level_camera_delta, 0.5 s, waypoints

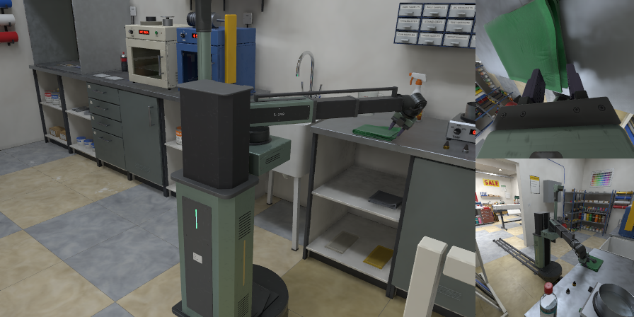R 783 558 1855, -23 87 44, 71 46 -53, 40. Base. Camera 1485, 0 36 93, 100 -1 0

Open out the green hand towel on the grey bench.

R500520502464497494500 B500500500
